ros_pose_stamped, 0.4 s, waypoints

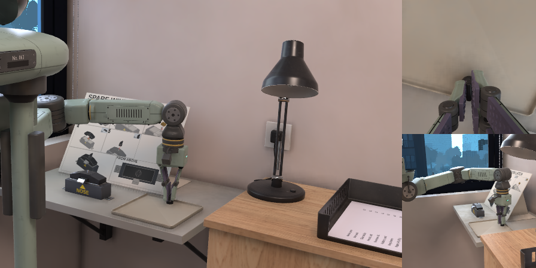R 662 -288 833, 0 0 -100, -3 100 0, 5. Camera -806 -669 1347, 96 20 -21, 21 -98 6
pose: {position: {x: 0.6625, y: -0.2879, z: 0.8330}, orientation: {x: 0.016, y: -1.000, z: -0.002, w: 0.000}}
gripper: {position: 0.0053}

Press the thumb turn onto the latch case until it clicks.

pose: {position: {x: 0.6625, y: -0.2880, z: 0.8409}, orientation: {x: 0.016, y: -1.000, z: -0.002, w: 0.001}}
gripper: {position: 0.0000}
